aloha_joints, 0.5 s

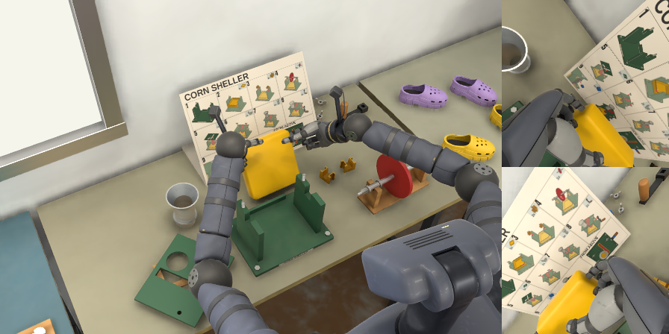R joints 80 29 -83 66 79 -39 110, 756 -74 958, 26 88 -39, 68 -45 -57, 51, tips 15 1 125, 15 91 125, 6 43 74, -10 40 66, -21 39 60. L joints 62 9 -35 66 37 -83 125, 744 52 965, 41 -77 -50, -28 -62 73, 51, tips 15 -2 125, 15 -93 125, 6 -44 74, -10 -40 66, -22 -39 60. Torso joints 646. Base. Camera -210 384 2071, 61 -22 -76, -33 -94 1
[1.090, 0.158, -0.606, 1.145, 0.638, -1.442, 2.182, 0.54, 0.015, -0.002, 0.125, 0.015, -0.093, 0.125, 0.006, -0.044, 0.074, -0.010, -0.040, 0.066, -0.022, -0.039, 0.060, 1.393, 0.513, -1.450, 1.159, 1.379, -0.684, 1.922, 0.54, 0.015, 0.001, 0.125, 0.015, 0.091, 0.125, 0.006, 0.043, 0.074, -0.010, 0.040, 0.066, -0.021, 0.039, 0.060, 0.646, 0.000, 0.000, 0.000]

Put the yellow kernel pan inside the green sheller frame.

[1.079, 0.160, -0.601, 1.185, 0.646, -1.455, 2.194, 0.38, 0.015, -0.002, 0.125, 0.016, -0.080, 0.126, 0.006, -0.044, 0.075, -0.010, -0.040, 0.066, -0.021, -0.039, 0.060, 1.394, 0.529, -1.448, 1.203, 1.374, -0.686, 1.941, 0.40, 0.015, 0.001, 0.125, 0.016, 0.083, 0.127, 0.006, 0.043, 0.074, -0.010, 0.041, 0.066, -0.021, 0.039, 0.060, 0.646, 0.000, 0.000, 0.000]
